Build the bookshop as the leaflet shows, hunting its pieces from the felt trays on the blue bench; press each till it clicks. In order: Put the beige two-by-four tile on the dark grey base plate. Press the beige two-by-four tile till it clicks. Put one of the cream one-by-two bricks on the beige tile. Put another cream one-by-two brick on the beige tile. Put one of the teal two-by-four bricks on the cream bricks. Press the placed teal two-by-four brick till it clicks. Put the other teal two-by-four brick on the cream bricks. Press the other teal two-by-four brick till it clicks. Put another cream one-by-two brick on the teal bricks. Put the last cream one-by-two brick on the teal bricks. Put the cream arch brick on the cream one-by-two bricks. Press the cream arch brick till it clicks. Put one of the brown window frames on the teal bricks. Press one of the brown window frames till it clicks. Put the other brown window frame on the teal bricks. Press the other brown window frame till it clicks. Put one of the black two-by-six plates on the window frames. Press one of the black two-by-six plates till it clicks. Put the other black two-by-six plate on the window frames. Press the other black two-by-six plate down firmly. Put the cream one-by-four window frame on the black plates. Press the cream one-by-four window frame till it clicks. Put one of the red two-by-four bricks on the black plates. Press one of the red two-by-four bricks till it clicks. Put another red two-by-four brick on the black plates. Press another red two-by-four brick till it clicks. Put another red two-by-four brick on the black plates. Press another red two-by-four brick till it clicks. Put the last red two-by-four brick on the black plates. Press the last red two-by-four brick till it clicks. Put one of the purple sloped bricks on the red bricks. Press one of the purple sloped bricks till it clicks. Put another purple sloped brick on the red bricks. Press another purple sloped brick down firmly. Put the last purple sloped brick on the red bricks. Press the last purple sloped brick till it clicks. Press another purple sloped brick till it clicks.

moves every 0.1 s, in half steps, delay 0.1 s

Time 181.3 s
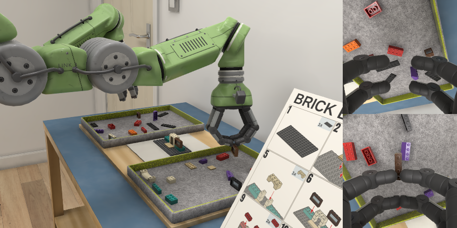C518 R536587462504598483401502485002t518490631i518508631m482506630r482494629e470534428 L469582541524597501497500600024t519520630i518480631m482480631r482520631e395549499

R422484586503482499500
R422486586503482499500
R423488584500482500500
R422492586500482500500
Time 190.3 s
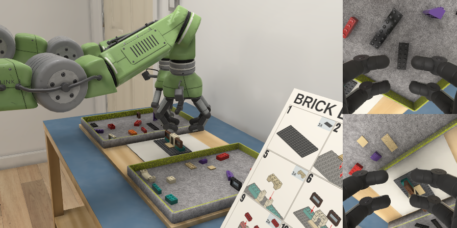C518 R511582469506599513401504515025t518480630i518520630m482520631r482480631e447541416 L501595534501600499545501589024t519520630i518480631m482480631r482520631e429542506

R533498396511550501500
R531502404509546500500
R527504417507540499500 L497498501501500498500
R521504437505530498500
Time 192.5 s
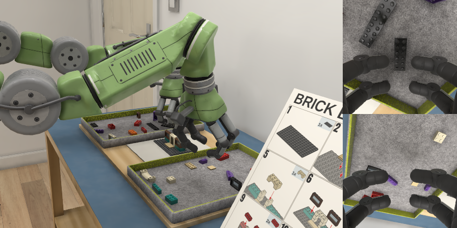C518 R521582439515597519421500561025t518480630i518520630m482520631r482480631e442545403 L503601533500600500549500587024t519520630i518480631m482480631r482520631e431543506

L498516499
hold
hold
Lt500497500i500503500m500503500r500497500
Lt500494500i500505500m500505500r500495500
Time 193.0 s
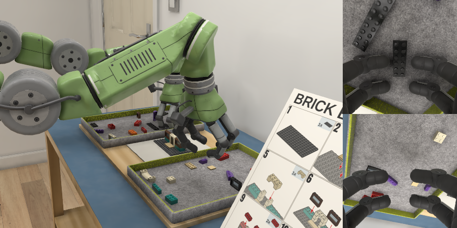C518 R521582439515597519421500561025t518480630i518520630m482520631r482480631e442545403 L504604533500600500549500587024t519520630i518480631m482480631r482520631e431544506

Li500505500m500505500r500495500
Li500505500m500505500r500495500
Lt500498500i500505500m500505500r500495500
Lt500498500i500505500m500505500r500495500
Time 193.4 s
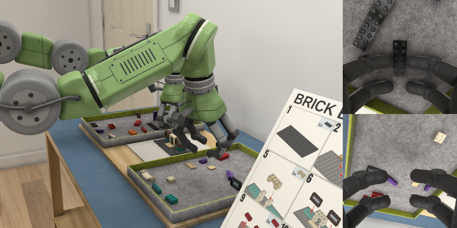C518 R521582439515597519421500561025t518480630i518520630m482520631r482480631e442545403 L504604533500600500549500587013t519514630i518485631m482485631r482515631e431544506

Lt500497500i500505500m500505500r500495500
Lt500502500i500500499m500505500r500495500
Li500500499m500505500r500495500
Lm500505500r500495500
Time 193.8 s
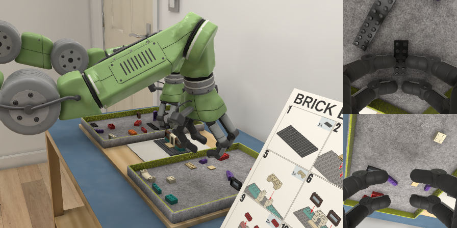C518 R521582439515597519421500561025t518480630i518520630m482520631r482480631e442545403 L504604533500600500549500587010t519514631i518487631m482491631r482509631e431544506

Lt500497499i500504499m500502498r500498498
Lt500494498i500507497m500504496r500496496
Lt500493497i500509496m500506495r500494495
Lt500494498r500495497
Lt500494497r500494497
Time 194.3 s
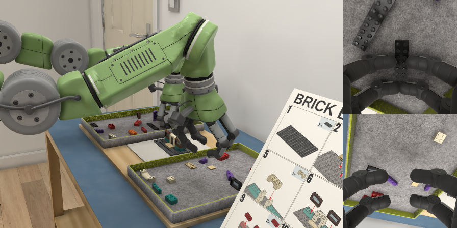C518 R521582439515597519421500561025t518480630i518520630m482520631r482480631e442545403 L504604533500600500549500587010t519514631i518488631m482494629r482506629e431544506

L496496498t500493497i500510495m500506497
L496490498
L498478499
L498468499
L498464499
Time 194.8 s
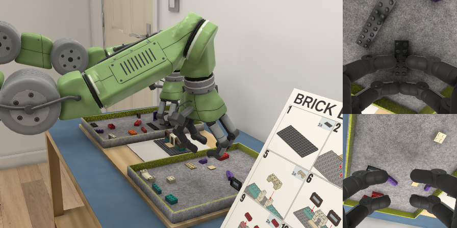C518 R521582439515597519421500561025t518480630i518520630m482520631r482480631e442545403 L504601533500600500548500587010t519514631i518488631m482494629r482506629e431544505

L498468499
L498480499
L498492499
hold
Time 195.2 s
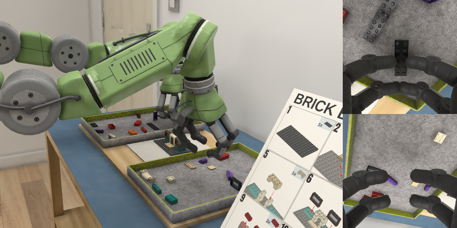C518 R521582439515597519421500561025t518480630i518520630m482520631r482480631e442545403 L504596533500600500549500587010t519514631i518488631m482494629r482506629e431541506

hold
L499492484500506500500
L502486465500514500500
L504480439503522499500
L505478420501528498500
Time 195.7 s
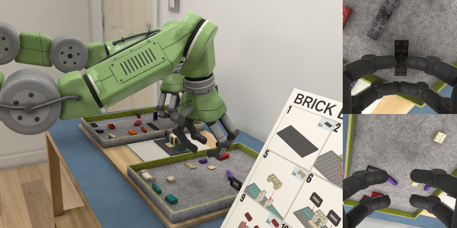C518 R521582439515597519421500561025t518480630i518520630m482520631r482480631e442545403 L504595530500600500552500585010t519514631i518488631m482494629r482506629e431541504

L507478403501534498500
L509482395501538498500
L510492388501540498500
L509500390500540500500
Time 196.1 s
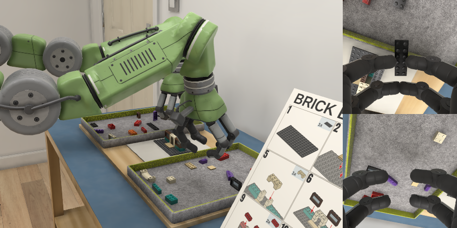C518 R521582439515597519421500561025t518480630i518520630m482520631r482480631e442545403 L506591512502600501570498571010t519514631i518488631m482494629r482506629e430542495

L508506401500536500500
L506508413501532498500
L504510435501524498500
L502508456498516499500
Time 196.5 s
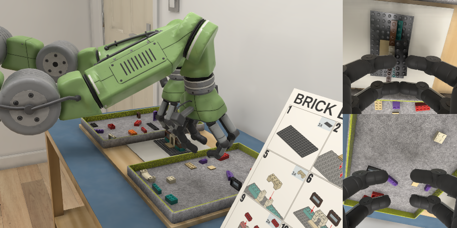C518 R521582439515597519421500561025t518480630i518520630m482520631r482480631e442545403 L508592491503600502586497551010t519514631i518488631m482494629r482506629e430544486

L499502479498508499500
L498500495
hold
hold
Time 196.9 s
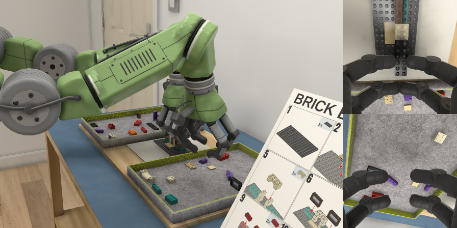C518 R521582439515597519421500561025t518480630i518520630m482520631r482480631e442545403 L509593485503600501590496544010t519514631i518488631m482494629r482506629e430544484

L497508501501500498500
L497514501
L498514499503500499500
hold
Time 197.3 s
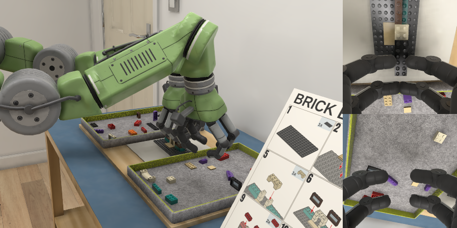C518 R521582439515597519421500561025t518480630i518520630m482520631r482480631e442545403 L509595485504600502590496544010t519514631i518488631m482494629r482506629e430545484

L496500500
hold
hold
L499500502
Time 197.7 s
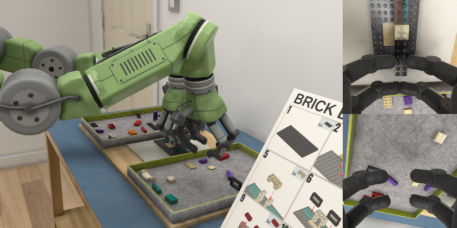C518 R521582438515597519421500561025t518480630i518520630m482520631r482480631e442545403 L509595485504600503590495544010t519514631i518488631m482494629r482506629e430546484

hold
Le501510503
L497500501
hold
hold
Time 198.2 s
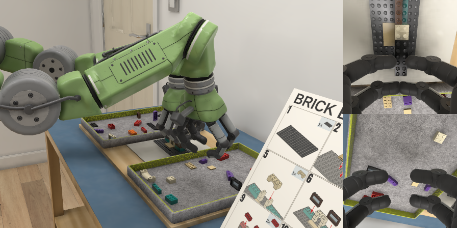C518 R521582438515597519421500561025t518480630i518520630m482520631r482480631e442545403 L509595485504600503590495544010t519514631i518488631m482494629r482506629e430546484

L497502501
L497504501
L497502501
L497500501t500495497i500507497m500505498r500495498
L497498501t500498499i500502499m500502499r500498499
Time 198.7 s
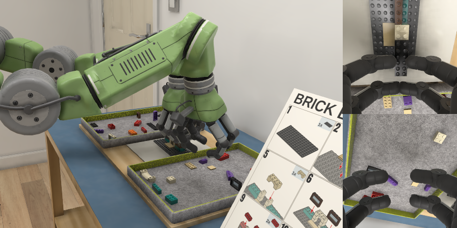C518 R521582438515597519421500561025t518480630i518520630m482520631r482480631e442545403 L509595485504600503590495544010t519514631i518488631m482494629r482506629e430546484

Lt500501500i500499500m500499500r500501500
Lt500502500
Lt500503500i500497500m500498500r500502500
Lt500504500i500496500m500495500r500505500
Li500495500m500491500r500509500
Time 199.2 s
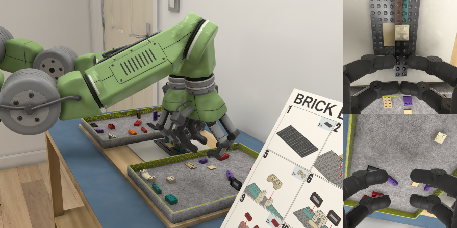C518 R521582439515597519421500561025t518480630i518520630m482520631r482480631e442545403 L509595485504600503590495544012t519516631i518487631m482493630r482508630e430546484

Lm500491501r500508501
Lt500500499i500498500r500506501
hold
hold
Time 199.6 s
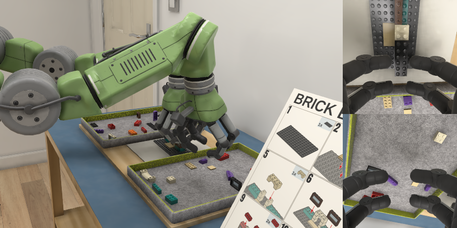C518 R521582439515597519421500561025t518480630i518520630m482520631r482480631e442545403 L509595485504600503590495544020t519518631i518483631m482484630r482516630e430546484

L497492501
L497486501498500499500t500496500i500503500m500503500r500497500
L496486500488500501500t500494500i500505500m500505500r500495500
L493494501479500501500i500505500
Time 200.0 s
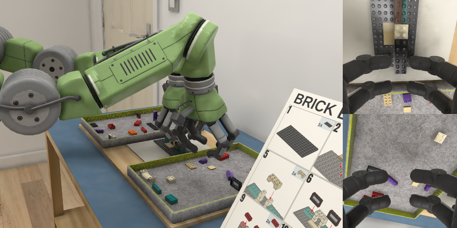C518 R521582439515597519421500561025t518480630i518520630m482520631r482480631e442545403 L509594485504600502590495544017t519516630i518484631m482484631r482516631e430546484

L493498501482500500500t500496500i500505500m500505500r500495500
L495498502t500497500i500505500m500505500r500495500
Lt500497500i500505500m500505500r500495500
L497500501t500497500i500505500m500505500r500495500
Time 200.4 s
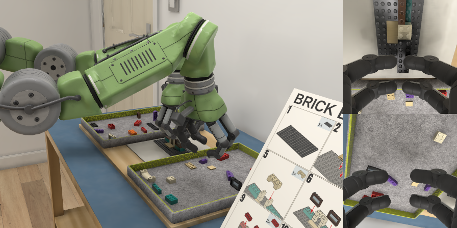C518 R521582439515597519421500561025t518480630i518520630m482520631r482480631e442545403 L508593485504600492590500544005t519511630i518489631m482490631r482510631e429545486

L497508501t500496500i500505500m500505500r500495500
L496518500t500496500i500504500
L494530499t500496500i500501500
L490544497t500500499i500504498m500503498r500497498
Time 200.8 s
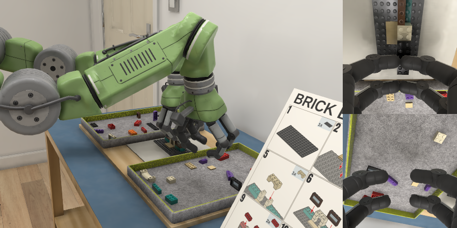C518 R521582438515597519421500561025t518480630i518520630m482520631r482480631e442545403 L508595485504600492590499544000t519506629i518493631m482493632r482507632e429546486

L491544500t499500500i500507497m500506496r500494496
L491536500t500499501i500508498m500508495r500493495
L496510503i500508499m500508495r500492495
L499486502t500498502i500508499
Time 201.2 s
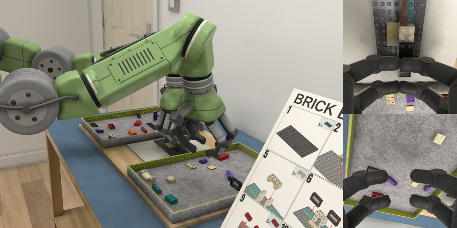C518 R521582438515597520421500561025t518480630i518520630m482520631r482480631e442545403 L508596485505600494590498544000t518506625i518494627m482494631r482506630e429547486

L501472503t500502503i500502500m500502497r500497497
L499466502t500509502i500493500m500493499r500507499
L496468500t500513502i500486501m500487500r500513500
L494474499i500486501m500487501r500513501
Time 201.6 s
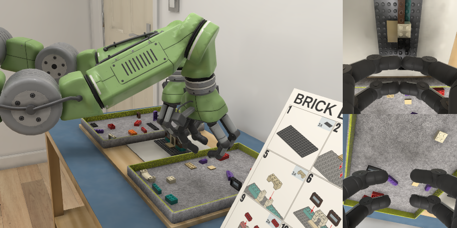C518 R522583439515597519421500561025t518480630i518520630m482520631r482480631e442545403 L508591485504600492590500544003t518511630i518492629m482492629r482508629e430544486

L498482499
L500490500
Lr500502500
L497498501
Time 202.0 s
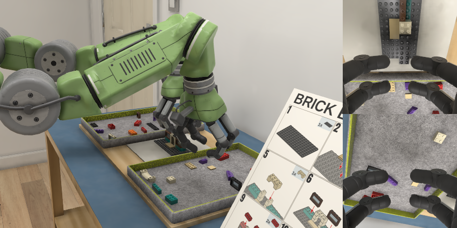C518 R521582439515597519421500561025t518480630i518520630m482520631r482480631e442545403 L508588485504600492590500544024t518520631i518480630m482480631r482519631e430543486

hold
hold
L494496517500486496500
L492494538499472493500
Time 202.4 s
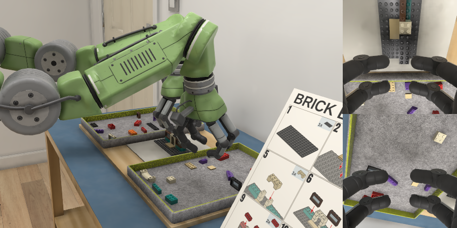C518 R521582439515597519421500561025t518480630i518520630m482520631r482480631e442545403 L508588485504600492589500545024t518520631i518480631m482480631r482520631e430543486

L487494565499454488500
L482494583498440486500
L479496597498428483500
L479496602498424481500
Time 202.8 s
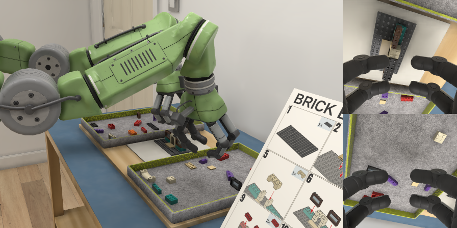C518 R521582439515597520421500561025t518480630i518520630m482520631r482480631e442545403 L506587499515599495568494573024t518520631i518480631m482480631r482520631e424546490

L478498604500424482500
L478502604500424482500
L480504604501422480500
L481506603499422479500
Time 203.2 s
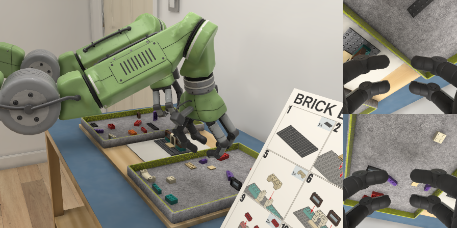C518 R521582439515597519421500561025t518480630i518520630m482520631r482480631e442545403 L502587521528596506519489598024t518520631i518480631m482480631r482520631e415550495

L479510602498424481500
L479512602500424482500
L479516602500424482500
L480516600500426482500
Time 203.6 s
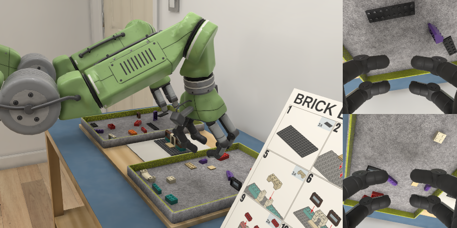C518 R521582439515597519421500561025t518480630i518520630m482520631r482480631e442545403 L499589543533592522464491593024t518520631i518480631m482480631r482520631e411554499

L482518592500430482500
L485518582501436485500
L488514563502452487500
L491510543502468492500
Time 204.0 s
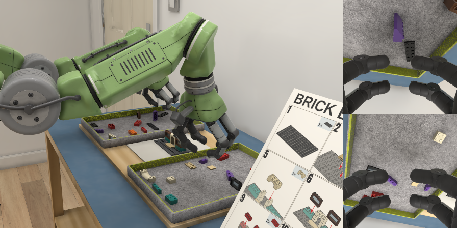C518 R521582439515597519421500561025t518480630i518520630m482520631r482480631e442545403 L495593562529589536425498566024t518520631i518480631m482480631r482520631e410555503

L494504520500484496500
L497500505501494498500
hold
hold
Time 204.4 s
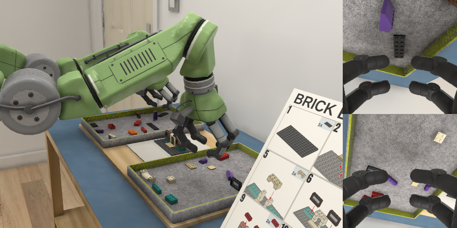C518 R521582439515597519421500561025t518480630i518520630m482520631r482480631e442545403 L495594566528587540418500557024t518520631i518480631m482480631r482520631e411554504

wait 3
L499500497
hold
hold
L498498499
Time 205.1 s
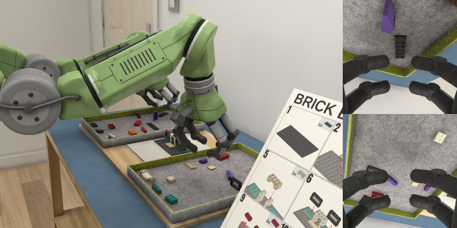C518 R521582439515597519421500561025t518480630i518520630m482520631r482480631e442545403 L495594566528587540418500557024t518520631i518480631m482480631r482520631e411555504

hold
L498508499
L498524499
L497536501
L497534501
L498524499
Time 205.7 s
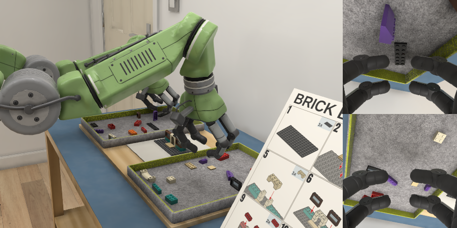C518 R521582439515597519421500561025t518480630i518520630m482520631r482480631e442545403 L495598566528587540418500557024t518520631i518480631m482480631r482520631e411556504

hold
hold
hold
Lt500495500i500505500m500505500r500495500
hold
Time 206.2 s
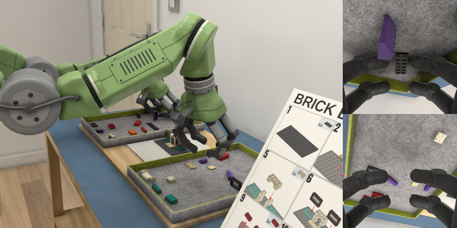C518 R521582439515597519421500561025t518480630i518520630m482520631r482480631e442545403 L495601565528587540418500557023t518519630i518480630m482480631r482520631e410557503

Lt500495500m500505500r500495500
Lt500497500i500504500m500505500r500495500
Li500504500m500505500r500495500
Lt500498500i500504500m500505500r500495500
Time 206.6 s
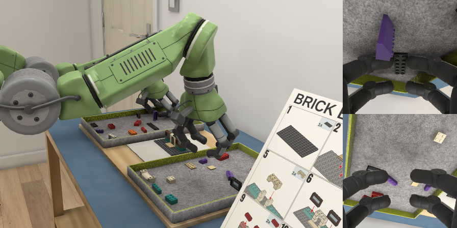C518 R521582439515597519421500561025t518480630i518520630m482520631r482480631e442545403 L495601566528587540418500557013t518514630i518485630m482485631r482515631e410557504

Lt500497501i500504501m500505500r500495500
L498500499t500502500i500499500m500505500r500495500
Lm500505500r500495500
Lm500505500r500495500
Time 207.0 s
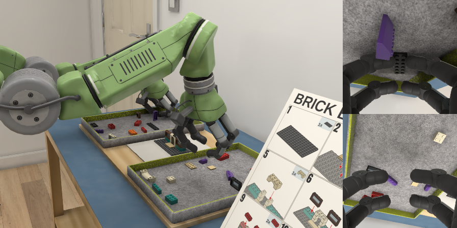C518 R521582439515597519421500561025t518480630i518520630m482520631r482480631e442545403 L495601566528587540418500558010t518513631i518487631m482491631r482509631e410557504

Lt500497499i500504499m500502498r500498498
Lt500496499i500506498m500503497r500497497
L498496499i500505499r500498497
L498492499t500496499i500506498r500497498
